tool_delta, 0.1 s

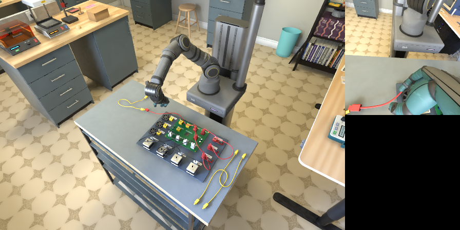R -117 808 825, -46 85 25, 87 37 34, 16, tips 13 20 104, 13 59 105, 6 37 62. Base. Camera 1758, -4 73 68, 100 5 0

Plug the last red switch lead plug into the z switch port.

R505493505508509485495t500502500i500498500m500500500
